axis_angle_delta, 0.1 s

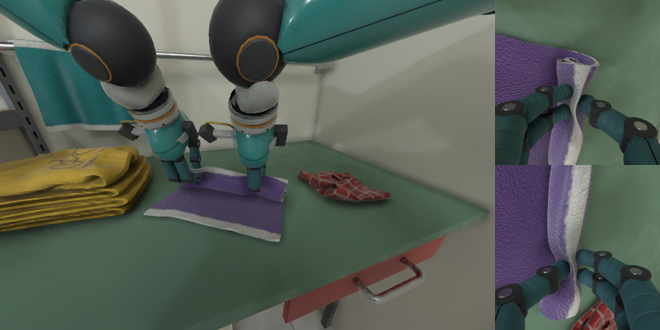R 506 -18 916, 55 -6 -84, 83 -8 55, 5, tips 0 -16 145, 12 6 147, -12 6 149. L 530 114 917, 54 -8 -84, 83 -11 55, 5, tips 0 9 146, 12 -12 146, -12 -13 146. Base. Head 0 24. Camera 200 0 1074, 91 0 -41, 0 -100 0

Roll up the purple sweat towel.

right position: -0.9 0.2 -0.3; rotation: -0.18 -0.98 0.00 5.8; gripper: 0.0; thumb: 0.0 1.2 -0.4; index: 0.0 -1.0 -0.5; middle: 0.0 -1.3 -0.6
left position: -0.9 0.2 -0.2; rotation: -0.17 -0.98 0.05 6.1; gripper: 0.0; thumb: 0.0 -1.2 -0.6; index: 0.0 0.7 -0.2; middle: 0.0 0.9 -0.3
base: 0.0 0.0 0.0
